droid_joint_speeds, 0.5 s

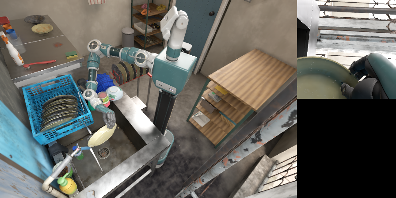R joints 36 84 -67 114 -13 39 12, 427 -181 428, 68 50 -54, -44 86 25, 0, tips 16 51 121, 21 65 124, 4 60 124, -12 56 120, -28 62 109. Torso joints 733. Base. Camera 771 194 1251, -61 -26 -75, -48 87 9

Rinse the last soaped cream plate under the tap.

[-0.40, -0.12, 0.14, -0.02, 1.30, 0.03, -1.10, 1.00, 0.000, 0.000, 0.000, 0.000, 0.000, 0.000, 0.000, 0.000, 0.000, 0.000, 0.000, 0.000, 0.000, 0.000, 0.000, 0.000, 0.000, 0.000, 0.000]
